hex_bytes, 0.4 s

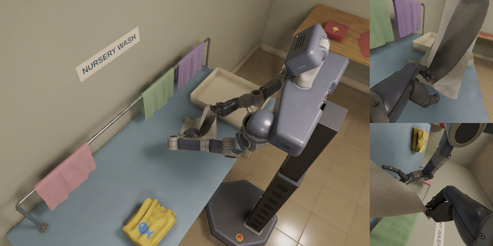R 178 1086 947, -83 33 45, -49 -4 -87, 0, tips 15 39 125, 25 48 125, 4 47 125, -10 43 56, -22 42 51. L 120 1307 897, 70 71 4, 6 0 -100, 41, tips 15 -19 124, 23 -75 125, 6 -75 125, -10 -40 66, -21 -39 59. Base. Camera 2218, 2 79 61, 100 -3 0

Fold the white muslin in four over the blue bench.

800800800800800800FF680080080080080080080080080080080080080080080087F84A9137577878B2915800800800800800800800800800800800800800800800800800800
